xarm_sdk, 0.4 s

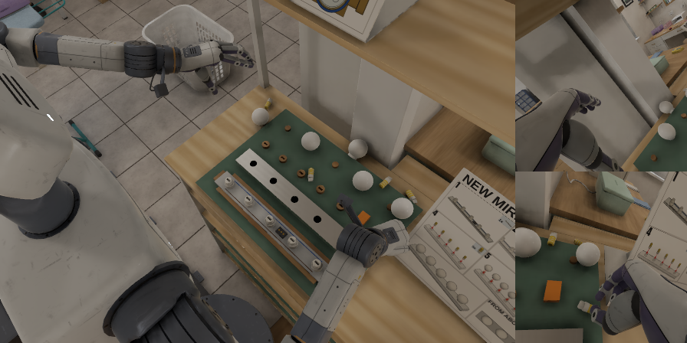R 527 -231 61, 7 18 -98, 92 -38 0, 1, tips 16 34 122, 17 56 122, 7 43 71, -10 40 63, -21 39 57. L 505 258 304, 45 -23 -86, -77 38 -51, 96, tips 15 12 123, 21 -106 124, 4 -106 125, -13 -107 122, -28 -104 102. Base. Camera 135 -373 1022, 27 45 -85, 74 -67 -12
right.set_servo_cartesian([526.7, -231.2, 60.8, -179.9, -11.3, 67.4])
right.set_gripper_position(5)
right.move_thumb(16.1, 34.2, 122.1)
right.move_index(17.0, 56.3, 122.4)
right.move_middle(6.6, 43.3, 71.0)
right.move_ring(-10.0, 40.2, 63.0)
right.move_little(-20.9, 39.5, 57.0)
left.set_servo_cartesian([505.2, 257.9, 303.9, -149.5, -0.1, -116.6])
left.set_gripper_position(850)
left.move_thumb(15.0, 12.0, 123.1)
left.move_index(21.1, -105.7, 124.2)
left.move_middle(4.0, -106.2, 125.3)
left.move_ring(-12.5, -106.9, 121.5)
left.move_little(-28.1, -104.4, 102.2)
base.move(0.0, 0.0, 0.0)

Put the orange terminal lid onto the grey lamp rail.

right.set_servo_cartesian([527.1, -231.1, 132.1, -179.9, -11.3, 67.5])
right.set_gripper_position(114)
right.move_thumb(14.9, 26.5, 124.5)
right.move_index(14.9, 66.3, 125.8)
right.move_middle(6.2, 43.3, 73.7)
right.move_ring(-10.0, 40.4, 65.3)
right.move_little(-21.3, 39.3, 59.2)
base.move(0.0, 0.1, 0.0)
